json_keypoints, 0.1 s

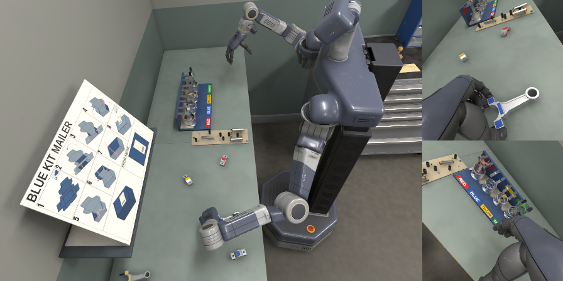R 421 -366 243, -23 -11 -97, 87 41 -26, 96, tips 15 -12 123, 21 106 124, 4 106 125, -13 107 122, -28 104 102. L 407 471 18, -21 -13 -97, -56 83 1, 34, tips 15 -12 124, 16 -79 125, 6 -43 69, -10 -40 61, -21 -39 55. Base. Camera 263 890 1074, 19 -61 -77, -98 -19 -9
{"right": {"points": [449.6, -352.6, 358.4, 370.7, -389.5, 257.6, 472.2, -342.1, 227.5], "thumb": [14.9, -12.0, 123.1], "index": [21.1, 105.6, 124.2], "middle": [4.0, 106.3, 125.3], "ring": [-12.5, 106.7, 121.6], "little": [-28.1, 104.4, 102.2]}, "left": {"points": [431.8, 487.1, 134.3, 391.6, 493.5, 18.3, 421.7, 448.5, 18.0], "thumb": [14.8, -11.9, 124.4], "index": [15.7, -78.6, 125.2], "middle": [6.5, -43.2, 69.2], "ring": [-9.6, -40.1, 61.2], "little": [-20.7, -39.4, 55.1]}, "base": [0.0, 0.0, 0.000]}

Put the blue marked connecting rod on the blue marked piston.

{"right": {"points": [449.7, -352.8, 358.4, 370.8, -389.6, 257.5, 472.2, -342.1, 227.5]}, "left": {"points": [431.9, 487.1, 134.6, 395.7, 487.3, 18.5, 417.6, 454.6, 18.3], "thumb": [16.9, -39.4, 119.5], "index": [18.1, -51.9, 119.2], "middle": [6.5, -43.2, 66.7], "ring": [-9.6, -40.1, 58.6], "little": [-20.7, -39.4, 53.3]}}
